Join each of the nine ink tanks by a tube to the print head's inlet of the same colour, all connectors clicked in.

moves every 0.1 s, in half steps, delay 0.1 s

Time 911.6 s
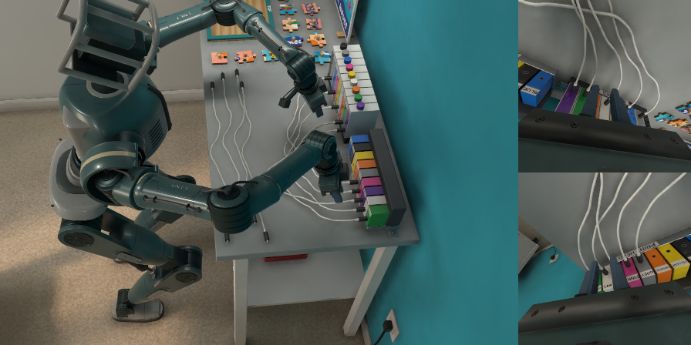C554 R563816458533594492523500597021e496751406 L551817538530594516451500587021e484760588

R423502488501552502500 L415502578499450502500
R421502489501552502500 L413504579501448502500
R419502489500550500500 L413502579501448502500
R419502489500550500500 L415502576501450502500
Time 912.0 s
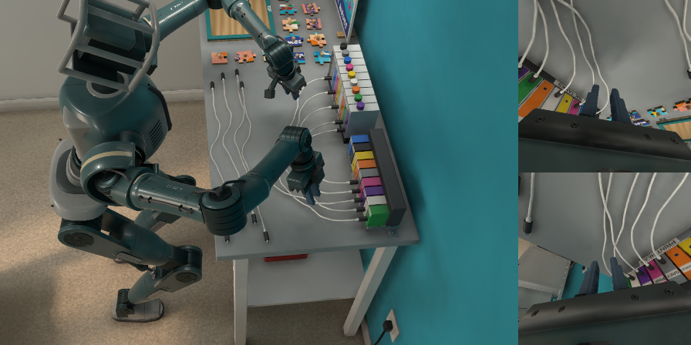C554 R546816455528594480558500582021e493748403 L533818555522594526423500563021e474759602

R419502489501552502500e489482497 L413504579501448502500e443498559
R421502489501552502500 L413504579501448502500e436500557
R419502489498550501500 L413502577500450500500e430506557
R419504489498550501500 L414502574500450500500e430512551
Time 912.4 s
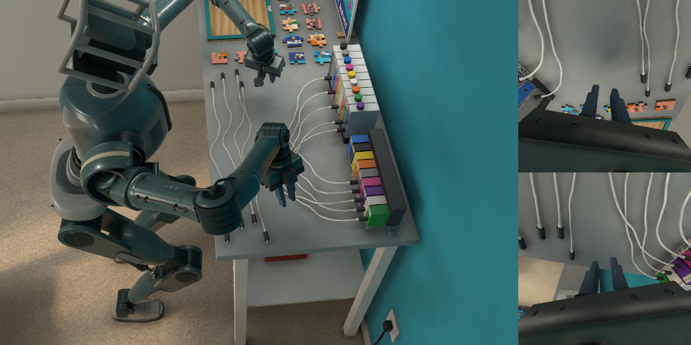C554 R529817453519594471584500555021e491745402 L514818572511594532405500530021e460760615

R422508490500550500500 L414504574501450502500e427518548
R431514492501546502500 L421510568501454502500e429522541
R452520494501536502500 L442518549501464502500e446520529
R474524497500526500500 L466526527501474502500e471514515
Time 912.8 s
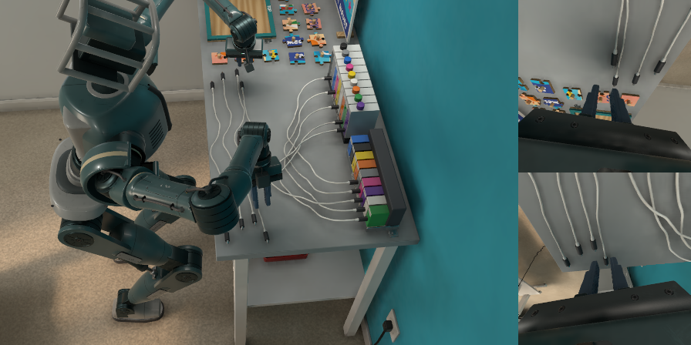C554 R513819451508594466597500523021e490744401 L497819587499594534400501496021e446764624

R489522499500514500500 L485526513501486502500
R498516501 L495520506500494500500
L500510500
hold
